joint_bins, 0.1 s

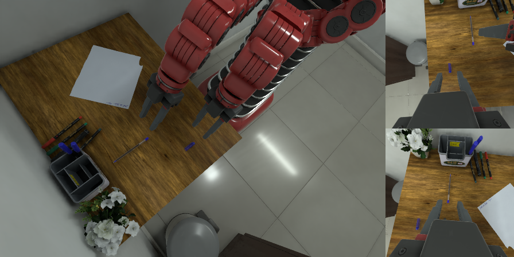R joints -44 22 16 12 4 -30 18, 767 47 886, 47 0 -88, 0 -100 0, 35. L joints 19 14 -30 24 -55 -38 -20, 667 157 888, 34 0 -94, 1 -100 0, 35. Torso joints 629. Camera 870 235 1400, -33 -17 -93, -75 64 15

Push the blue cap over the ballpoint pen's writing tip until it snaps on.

127 128 128 128 128 128 128 112 129 128 127 128 127 128 128 111 120
